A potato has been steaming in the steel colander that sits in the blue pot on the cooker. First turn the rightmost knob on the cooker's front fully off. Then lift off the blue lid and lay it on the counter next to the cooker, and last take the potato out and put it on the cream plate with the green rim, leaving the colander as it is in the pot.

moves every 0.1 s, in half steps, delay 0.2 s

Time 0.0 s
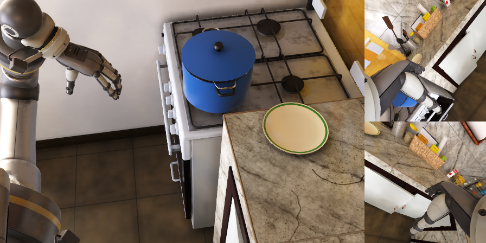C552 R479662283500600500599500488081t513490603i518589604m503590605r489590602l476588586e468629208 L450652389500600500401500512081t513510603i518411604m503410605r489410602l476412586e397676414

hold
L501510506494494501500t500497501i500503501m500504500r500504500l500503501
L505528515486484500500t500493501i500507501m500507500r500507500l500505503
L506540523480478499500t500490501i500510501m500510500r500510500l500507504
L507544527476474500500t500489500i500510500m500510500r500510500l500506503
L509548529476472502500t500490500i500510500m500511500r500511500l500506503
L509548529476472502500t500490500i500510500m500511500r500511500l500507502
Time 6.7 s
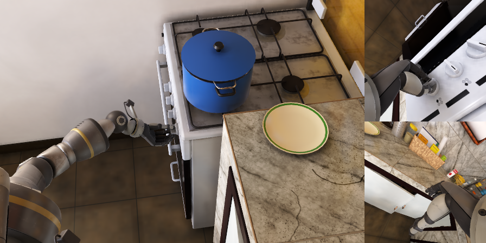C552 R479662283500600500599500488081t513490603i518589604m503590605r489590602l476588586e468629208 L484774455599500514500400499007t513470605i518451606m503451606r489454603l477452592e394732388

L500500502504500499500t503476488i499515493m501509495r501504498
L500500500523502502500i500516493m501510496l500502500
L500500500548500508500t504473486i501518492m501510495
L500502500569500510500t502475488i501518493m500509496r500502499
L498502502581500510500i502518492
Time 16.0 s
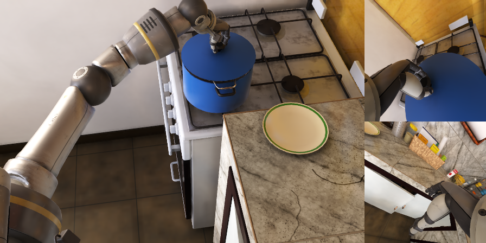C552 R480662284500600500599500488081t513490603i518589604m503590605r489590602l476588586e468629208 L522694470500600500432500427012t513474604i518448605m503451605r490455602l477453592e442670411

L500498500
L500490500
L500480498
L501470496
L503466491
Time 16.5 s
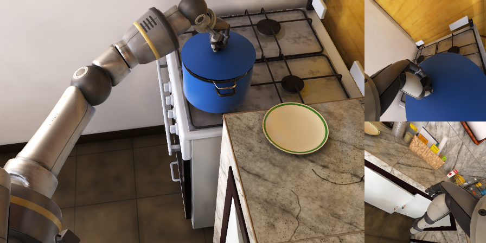C552 R480662284500600500599500488081t513490603i518589604m503590605r489590602l476588586e468629208 L522693470500600500432500427012t513474604i518448605m503452605r490455602l477454592e442670411

L504466487t501485495i499510497
L506474487t501483494i499511496m501505498
L505486491t501481493i499512496m501506497
Lt501481493i499513496
L500498498
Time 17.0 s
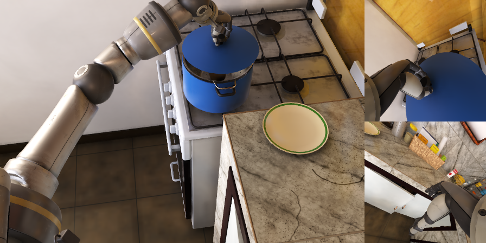C552 R479662283500600500599500488081t513490603i518589604m503590605r489590602l476588586e468629208 L523685467500600500432500427011t513473604i518448605m503452605r490455602l477454592e444668410

Lm500507497
hold
L501500496
L508500476500504500500
L516498453500508500500i500515495
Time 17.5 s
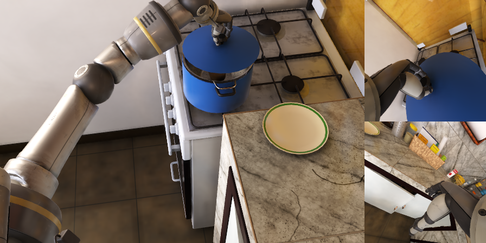C552 R479662284500600500599500488081t513490603i518589604m503590605r489590602l476588586e468629208 L523685467500600500432500427011t513473604i517447605m503452605r490455602l477454592e444667410

L524498429500514500500
L530498414500518500500
L533498407500518500500
L534498405498518500500
L534498403498518500500
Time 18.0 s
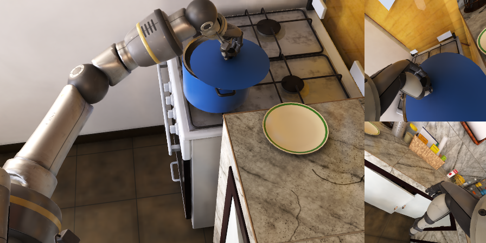C552 R479662284500600500599500488081t513490603i518589604m503590605r489590602l476588586e468629208 L529685449500600501424501435011t513473604i518448605m503452605r490455602l477454592e441669411

L534498403500518500500
L534498405500520500500
L534498405500520500500
L534498405498518500500
L534498405498518500500e532500486
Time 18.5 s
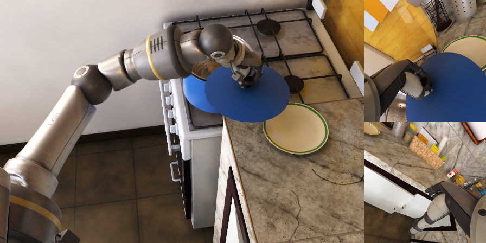C552 R479662284500600500599500488081t513490603i518589604m503590605r489590602l476588586e468629208 L539685422500600501413500450011t513473604i518448605m503452605r490455602l477454592e443669411

L532498405500518500500e536504484
L532498405500518500500e539502481
L534498403500520500500
L534500403500520500500
L534498405498518500500
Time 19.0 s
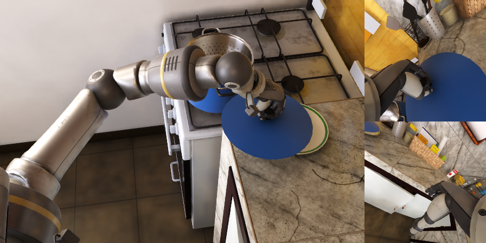C552 R479662284500600500599500488081t513490603i518589604m503590605r489590602l476588586e468629208 L548684396500600500406500466011t513473604i518448605m503452605r490455602l477454592e452668406

L534496405498518498500
L534496405500518498500e549500465
L532500405500518500500
L533510409500516500500
L530518414500512500500
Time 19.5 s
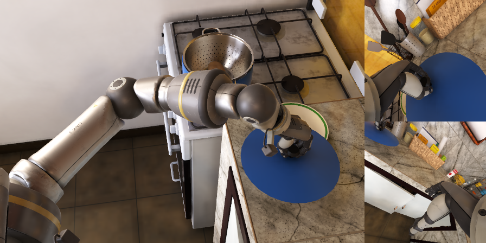C552 R479662283500600500599500488081t513490603i518589604m503590605r489590602l476588586e468629208 L557684369500600500401500483011t513473604i518448605m503452605r490455602l477454592e465667398

L523536433500506500500
L517554456
L508556476
L502546489e498502502
L499534496e495494505
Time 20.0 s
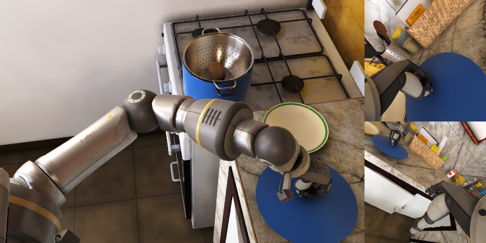C552 R480662284500600500599500488081t513490603i518589604m503590605r489590602l476588586e468629208 L564694350500600500400500491011t513473604i518448605m503452605r490455602l477454592e475668390

L500522500e496496503
L500512502
hold
hold
hold
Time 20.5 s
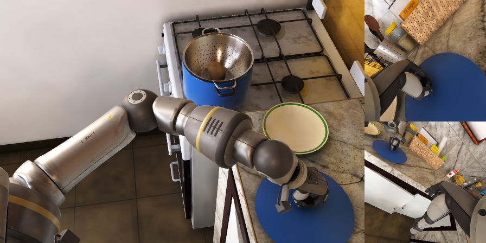C552 R479662284500600500599500488081t513490603i518589604m503590605r489590602l476588586e468629208 L564701350500600500400500491010t513473604i518448605m503452605r490455602l477454592e474668390

L500502500t501491498i499508498m501503499
Lt500499500i500500501m500500501
L500500500t500500499i500499500m500499500r500499500l500499500
Lt500499500
Lt500499499i500500499m500499499r500498500l500498500
Lt500500499i500499500m500498500r500498500l500498500
Lt500504500i500495500m500494500r500494500l500495500
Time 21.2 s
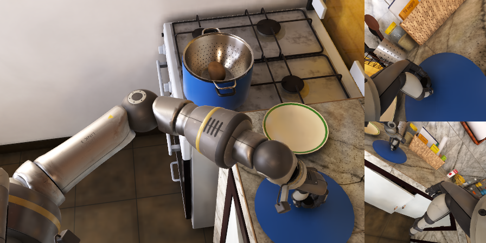C552 R480662283500600500599500488081t513490603i518589604m503590605r489590602l476588586e468629208 L564702350500600500400500491015t513476604i519446605m503451605r490455602l477453592e474669390

Lt500509500i499491500m500489500r500492500l500492500
Lt500511501i499489500m500486500r500483500l499487500
Lm500489500l499486500
Lt500504500i500497500r500490500l500489500
Lt500501500
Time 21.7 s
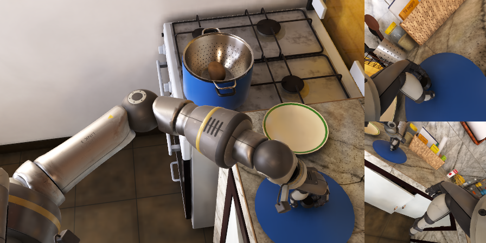C552 R479662283500600500599500488081t513490603i518589604m503590605r489590602l476588586e468629208 L564701350500600500400500491036t513485604i518436605m503438605r490440602l477441592e474669390

hold
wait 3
L500480500t500503500i500497500m501497500r500496500l500496500
L498458502t500507500i500493500m501494500r500493500l500493500
L495438515t500509500i500491500m500491500r500490500
L488432535502498500500t500511500i500490500m500489500r500490500l500494498
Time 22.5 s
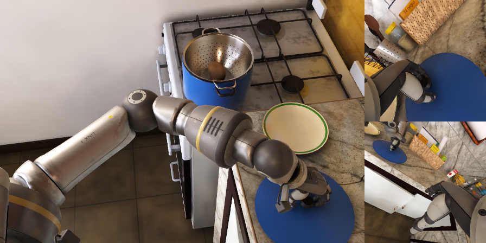C552 R480662284500600500599500488081t513490603i518589604m503590605r489590602l476588586e468629208 L564700350500600500400500491042t513488605i518434605m503433605r490433602l477431592e474668390

L479456565504496501500t500511500i500489500m500489500r500490500l499491497
L471484588504494501500t500511500i500490500m500489500r500490500l499491496e456504540
L466500599504494501500m500493500e451512543
L464502600504496501500l500494497e448510541
L464500600504496501500e448508537
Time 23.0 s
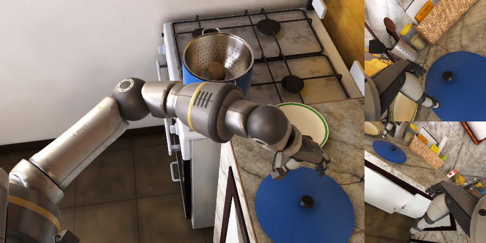C552 R479662283500600500599500488081t513490603i518589604m503590605r489590602l476588586e468629208 L559687363500600502401500488075t512504605i518416606m503417605r490417602l477420590e468664395

L464502600504494501500e451508533
L466502599504494501500l499498499e452508529
L466502599504494501500e455508524
L464500600504494501500e457506522
L465500602504496501500e461506519
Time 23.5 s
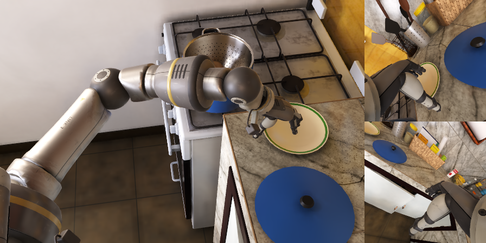C552 R480662283500600500599500488081t513490603i518589604m503590605r489590602l476588586e468629208 L550688391499600506401500483081t512507604i518414605m503414605r490414602l477415587e454666405

L467504601504496501500
L466502599506494501500
L464500600506494501500
L466500599504494501500
L466504599504494501500
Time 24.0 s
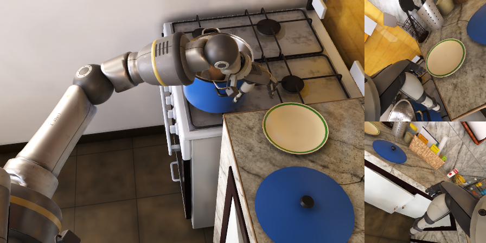C552 R480662283500600500599500488081t513490603i518589604m503590605r489590602l476588586e468629208 L540688419497599510402499478081t512507604i518414605m503414605r490414602l477415587e444668410

L466502599504496501500
L464500600504496499500
L466504597504494499500
L468512595504494501500
L471522588504496501500
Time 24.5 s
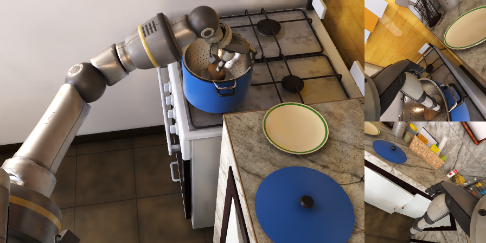C552 R479662283500600500599500488081t513490603i518589604m503590605r489590602l476588586e468629208 L531688447496599514404500473081t512507604i518414605m503414605r490414602l477415587e439668412

L477540567504496501500
L485554541
L494554521
L497546509
L498526502
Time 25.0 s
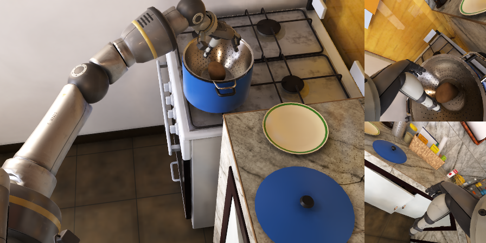C552 R479662283500600500599500488081t513490603i518589604m503590605r489590602l476588586e468629208 L524697468494599516405500470081t512507604i518414605m503414605r490414602l477415587e441668411

hold
hold
hold
hold
L500528498t500495500i500501500m500504500r500504500l500503502
L498554498t500494500i500503500m500505500r500505500l500504502
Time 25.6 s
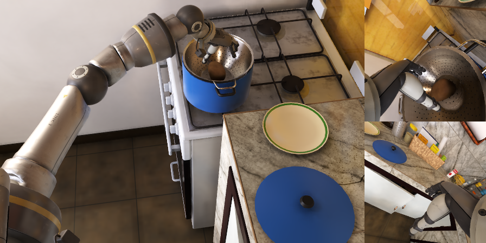C552 R479662283500600500599500488081t513490603i518589604m503590605r489590602l476588586e468629208 L523703469494598517405500470081t512507604i518414605m503414605r490414602l477415587e440670412

L496562501t500494500i500503500m500505500r500505500
L498556500t500495500i500504500m500505500r500505500l500503501
L500544500t500494500i500504500m500505500r500505500l500503501
L500530500t500494500i500504500m500505500r500505500
L500516500t500494500i500503499m500505500r500505500l500503502
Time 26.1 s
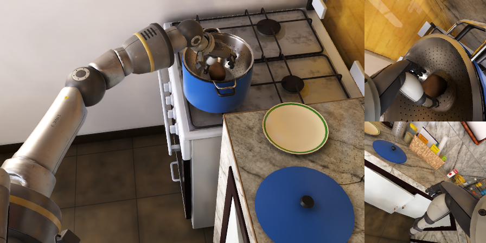C552 R479662283500600500599500488081t513490603i518589604m503590605r489590602l476588586e468629208 L523716469494598517405500470068t513500604i518419606m503420605r490420602l477419589e438672412

Lt500495500i500503500m500505500r500505500l500506502
Lt500495500i500504500m500505500r500505500l500509501
Lt500495500i500505500m500505500r500505500l500503500
Lt500496500m500505500r500505500l500502499
Lt500501500i500505500m500505500r500505500l500503500
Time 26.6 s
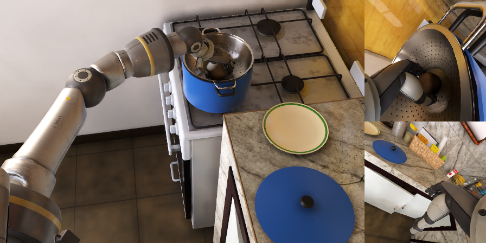C552 R479662283500600500599500488081t513490603i518589604m503590605r489590602l476588586e468629208 L523720469495598517405500470053t513492604i518425605m504428605r490428602l477428593e439673412

Li500505500m500499500r500505500l500505500
Li500505500m500499500r500505500l500505500
Li500505500r500505500l500504500
Li500502500r500499500l500505500
Lt500494500m500501500r499500500l499500500
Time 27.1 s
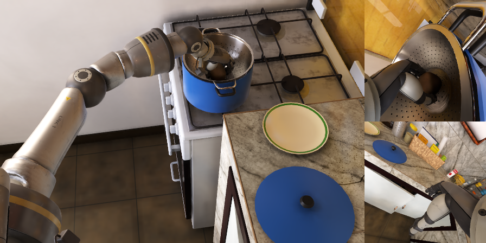C552 R479662283500600500599500488081t513490603i518589604m503590605r489590602l476588586e468629208 L523720469495598517405500470049t513492604i518432605m504430605r490435602l477434592e439673412

Lt500488500i500503500m500503500r500501500l500498500
Lt500487499i500504499l500498500
Li500507499m500504499
Li500508499r500503499l500502500
Lm500504499
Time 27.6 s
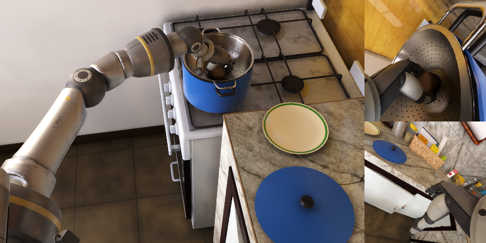C552 R479662283500600500599500488081t513490603i518589604m503590605r489590602l476588586e468629208 L523720469495598517405500470045t513489605i518433605m503431605r489435602l477435592e438673412

hold
Lt500490499
hold
hold
L500486500
L500470500
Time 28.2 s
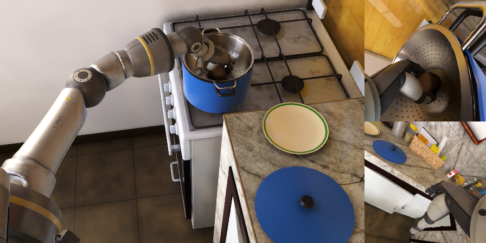C552 R479662283500600500599500488081t513490603i518589604m503590605r489590602l476588586e468629208 L523720469495598517405500470044t513489604i518434605m503432605r489436602l477437592e439673412

L500450500
L500434500
L502424498
L502422498
L505426493
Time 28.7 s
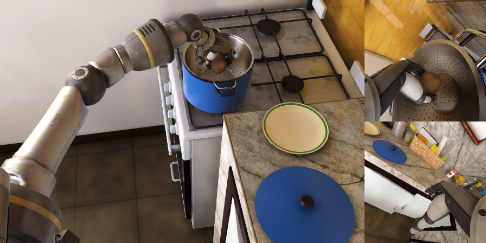C552 R479662284500600500599500488081t513490603i518589604m503590605r489590602l476588586e468629208 L523708469495598516405500470044t513489604i518434605m503432605r489436602l477437592e439671412

L510434486
L513448482
L513462482
L508478488
Lt499490499i499507499m500503500r501502500
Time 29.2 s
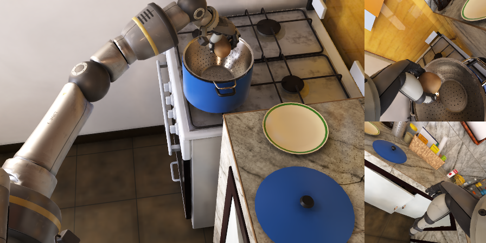C552 R479662283500600500599500488081t513490603i518589604m503590605r489590602l476588586e468629208 L525690466495598516405500469044t513489604i518434605m503432605r489436602l477437592e442666411

hold
hold
L515498479500502500500
L531498458500504500500
L544498440500504500500
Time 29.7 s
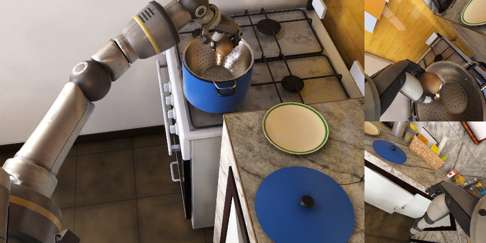C552 R479662284500600500599500488081t513490603i518589604m503590605r489590602l476588586e468629208 L526688465495598516405500470044t513489604i518433605m503432605r490436602l477437592e443665410

L550498428500506500500
L555498421500508500500
L555498421500506500500
L557498419500506500500e532502484
L557500419500506500500e533500482
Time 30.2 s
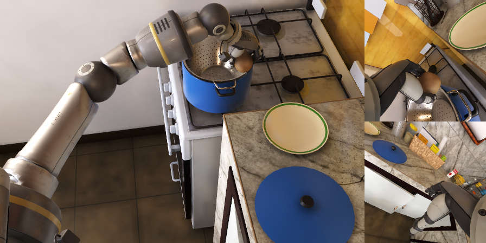C552 R479662284500600500599500488081t513490603i518589604m503590605r489590602l476588586e468629208 L539688446495598517403500475044t513489604i518433605m503432605r490436602l477437592e447664409

L557500421500506500500
L555496421500508498500
L555496419500508498500
L555498421500506500500
L556506423500506500500
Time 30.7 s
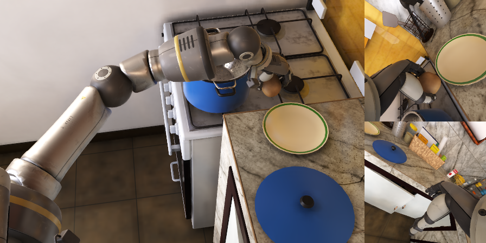C552 R479662283500600500599500488081t513490603i518589604m503590605r489590602l476588586e468629208 L555688424497598517402500481044t513489604i518433605m503432605r490436602l477437592e456663404

L550516428500506500500
L537534447500504500500
L524548465500504500500
L513550482e508524497
L505544491
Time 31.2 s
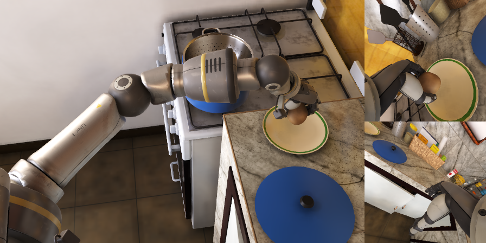C552 R480662283500600500599500488081t513490603i518589604m503590605r489590602l476588586e468629208 L568693405498598518401500486044t513489604i518433605m503432605r490436602l477437592e468661395

L500534498
L498522502
L500510502
L500502500
hold
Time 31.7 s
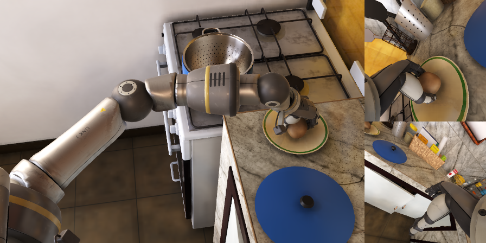C552 R479662283500600500599500488081t513490603i518589604m503590605r489590602l476588586e468629208 L569703404498598518401500487044t513489604i518434605m503432605r490436602l477437592e469666395

hold
L500502500t499492500i500505500r500502500
Lt500497500i500502500m500501500r500501500
Lt500501500i500499500m500499500r500499500
Ll500499500
Li500499500m500499500r500499500l500498500
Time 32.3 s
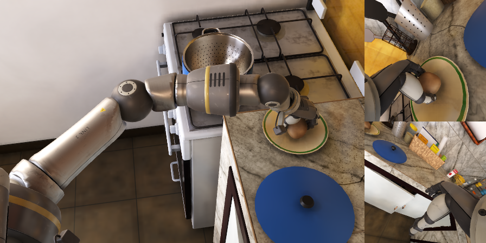C552 R479662283500600500599500488081t513490603i518589604m503590605r489590602l476588586e468629208 L569703403498598518401500487045t513490605i518433605m503431605r490436602l477437592e469666395

Lt500501500i500499500m500499500r500498500
Lt500503500i500497500m500497500r500497500l500496500
Lt500507500i500493500m500494500r500491500l500491500
Lt500507500i500492500m500493500r500489500l500488499
Ll500491498
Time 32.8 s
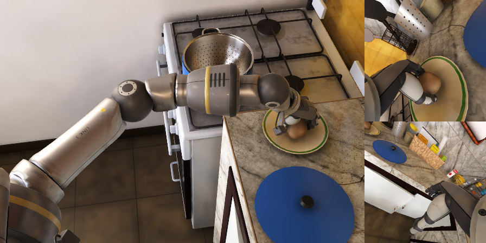C552 R479662283500600500599500488081t513490603i518589604m503590605r489590602l476588586e468629208 L569703403498598518401500487051t513493604i518430605m503429605r490432602l477433592e469666395

L500500500
hold
L500498500
L498482500l499497499
L496462501
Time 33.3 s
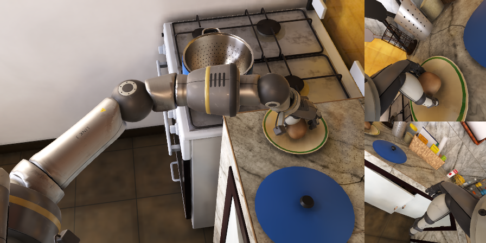C552 R479662283500600500599500488081t513490603i518589604m503590605r489590602l476588586e468629208 L569703404498598518401500487063t513499604i518423605m503423605r489422602l478424591e469666395

L488440500
L476426502
L456428506
L441438508
L439450509
